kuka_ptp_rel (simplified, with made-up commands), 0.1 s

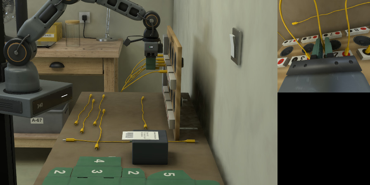R joints -24 35 80 0 66 0, 544 215 208, -1 0 -100, -41 91 0, 11. Torso joints 504. Base. Camera 1282 -1488 568, -41 88 -25, 91 42 1

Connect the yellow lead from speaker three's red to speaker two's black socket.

GRIP(0.0)
